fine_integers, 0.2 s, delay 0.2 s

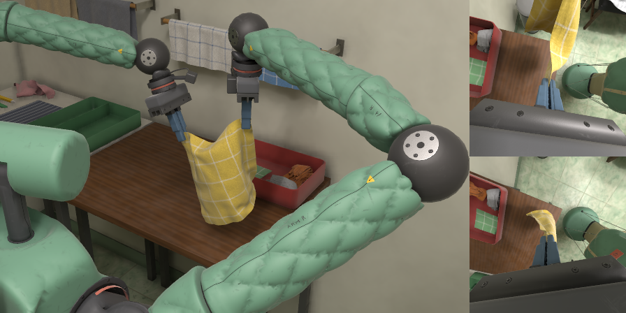R 597 -109 372, 0 0 -100, -82 -57 0, 2. L 579 68 294, 1 -41 -91, -100 0 -1, 2. Camera -357 -710 903, 73 48 -48, 56 -83 2
59683,-10855,37203,27837,-14534,-69,182,57874,6761,29437,19885,-19873,4377,182

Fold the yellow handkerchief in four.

59019,-12704,36468,25667,-18100,-41,289,57725,6845,31743,21124,-20694,2681,290
